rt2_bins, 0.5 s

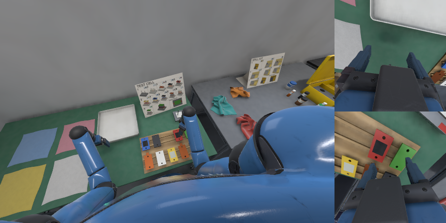R 418 -250 906, 0 0 -100, 58 -81 0, 76. L 464 336 907, 0 0 -100, -1 -100 0, 94. Base. Head -17 54. Camera 100 -21 1657, 55 -17 -81, -30 -95 0

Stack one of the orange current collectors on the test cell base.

0 74 147 115 128 129 59 50 128 128 128 128 128 128 0 128 128 128 128 128
